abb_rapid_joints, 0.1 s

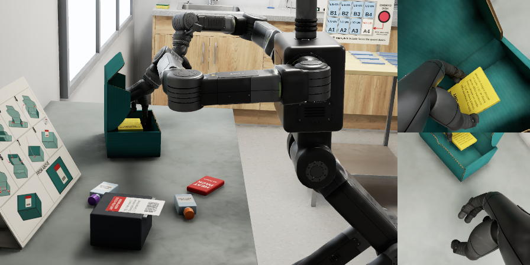R joints 115 75 -102 113 110 -76 9, 373 -293 983, -42 4 -91, 77 55 -33, 40, tips 15 19 124, 24 74 125, 7 74 125, -10 40 66, -21 40 59. L joints 89 10 -86 92 47 -94 90, 530 -31 925, 2 0 -100, -98 -18 -2, 70, tips 15 -8 124, 23 -95 127, 6 -93 125, -10 -42 56, -22 -42 51. Torso joints 253. Base. Camera 332 1827 1490, -1 -95 -30, -100 -1 4
T_ROB_R: MoveAbsJ [114.8,75.4,-102.0,112.9,110.1,-76.4,8.6], vmax, fine, tool0;
T_ROB_R: g_MoveTo 39.7;
T_ROB_R: Set_thumb [15.0,19.2,124.4];
T_ROB_R: Set_index [23.9,73.9,125.1];
T_ROB_R: Set_middle [6.5,73.9,125.0];
T_ROB_R: Set_ring [-10.1,40.3,66.2];
T_ROB_R: Set_little [-21.1,39.5,59.1];
T_ROB_L: MoveAbsJ [89.4,10.3,-86.2,92.5,46.9,-93.9,89.9], vmax, fine, tool0;
T_ROB_L: g_MoveTo 70.1;
T_ROB_L: Set_thumb [15.3,-8.5,124.4];
T_ROB_L: Set_index [23.4,-94.5,127.5];
T_ROB_L: Set_middle [6.5,-92.7,125.3];
T_ROB_L: Set_ring [-10.0,-42.2,56.3];
T_ROB_L: Set_little [-21.6,-41.6,51.4];
Set_torso [252.6];
Set_base [0.0,0.0,0.0];

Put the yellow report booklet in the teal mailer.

T_ROB_R: Set_thumb [14.8,19.4,123.9];
T_ROB_R: Set_index [23.9,73.3,125.1];
T_ROB_R: Set_middle [6.5,74.0,125.0];
T_ROB_R: Set_ring [-10.2,40.1,66.6];
T_ROB_R: Set_little [-21.6,39.5,58.4];
T_ROB_L: MoveAbsJ [87.1,10.3,-89.3,92.3,44.5,-91.2,92.2], vmax, fine, tool0;
T_ROB_L: g_MoveTo 55.4;
T_ROB_L: Set_thumb [14.9,-29.2,122.4];
T_ROB_L: Set_index [23.3,-90.8,128.0];
T_ROB_L: Set_middle [6.4,-75.7,123.4];
T_ROB_L: Set_ring [-10.4,-41.7,56.8];
T_ROB_L: Set_little [-21.2,-41.6,51.4];
